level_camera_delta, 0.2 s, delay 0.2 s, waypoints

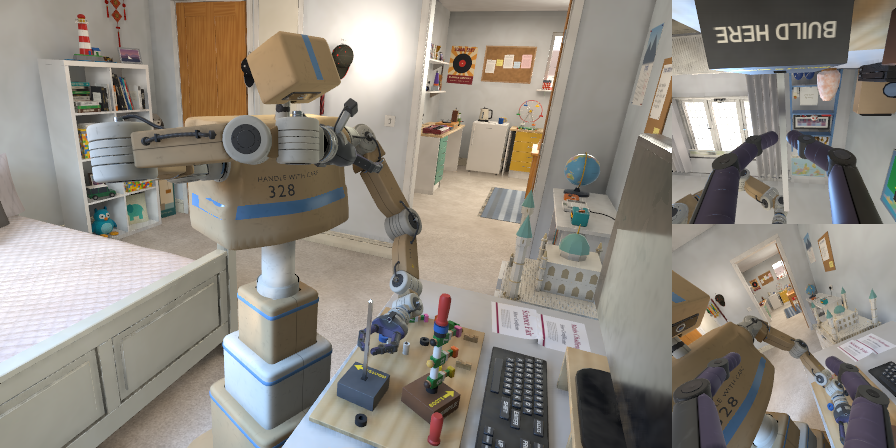R 46 137 859, 42 18 89, 77 46 -45, 99, tips 0 -59 146, 0 57 147. L 114 609 868, -51 0 -86, 86 0 -51, 9, tips 0 11 145, 0 -14 146. Base. Camera 1464, 2 33 95, 100 -5 0

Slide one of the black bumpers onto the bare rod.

R500560480509522549473t500511500i500481500 L530470570500498500510t500507500i500497500 B500501500
